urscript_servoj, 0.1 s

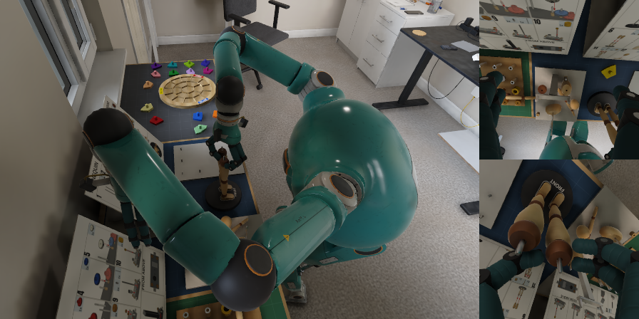R joints 137 41 -73 113 108 -80 -45, 360 74 201, 4 18 -98, -85 52 6, 29, tips 0 -25 129, 12 22 131, -12 21 130. L joints 144 87 -90 93 -66 105 -31, 499 322 289, 0 0 -100, 36 -93 0, 126, tips 0 75 145, 12 -74 147, -12 -74 147. Torso joints 354. Base. Camera 258 621 822, 7 -68 -73, -99 -14 4
servoj([2.3939, 0.7118, -1.2782, 1.9688, 1.8918, -1.4046, -0.7851]) # right
rq_move(197) # right
set_thumb([0.000, -0.025, 0.129]) # right
set_index([0.012, 0.022, 0.131]) # right
set_middle([-0.012, 0.021, 0.130]) # right
servoj([2.5160, 1.5106, -1.5643, 1.6169, -1.1559, 1.8370, -0.5370]) # left
rq_move(0) # left
set_thumb([0.000, 0.075, 0.145]) # left
set_index([0.012, -0.074, 0.147]) # left
set_middle([-0.012, -0.074, 0.147]) # left
set_torso([0.354])
set_base([0.000, 0.000, 0.0000])

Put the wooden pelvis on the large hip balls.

rq_move(191) # right
set_index([0.012, 0.024, 0.131]) # right
set_middle([-0.012, 0.023, 0.130]) # right
set_base([0.000, 0.000, -0.0001])
